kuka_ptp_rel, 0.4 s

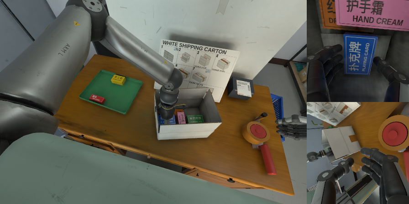R joints 77 87 -90 90 -60 47 -158, 459 -421 203, 16 75 -64, -13 -62 -77, 15, tips 0 -18 145, 23 15 146, 0 15 147, -23 15 146. L joints 98 10 -127 106 -54 -1 -159, 430 38 54, -1 0 -100, -95 -31 1, 67, tips 0 43 145, 23 -41 147, 0 -41 146, -23 -41 147. Torso joints 774. Base. Head 15 57. Camera 122 16 702, 52 15 -84, 26 -96 0

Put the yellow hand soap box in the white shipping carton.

R: PTP_REL {A1 0.00, A2 0.07, A3 0.01, A4 0.11, A5 0.04, A6 -0.02, A7 0.04}
L: PTP_REL {A1 3.15, A2 1.24, A3 1.80, A4 2.75, A5 -1.72, A6 1.97, A7 1.34}
L: GRIP(68.9)
L: SET_thumb({thumb_x 0.0, thumb_y 0.9, thumb_z 0.0})
L: SET_index({index_x 0.0, index_y -1.1, index_z 0.0})
L: SET_middle({middle_x 0.0, middle_y -1.1, middle_z 0.0})
L: SET_ring({ring_x 0.0, ring_y -1.1, ring_z 0.0})
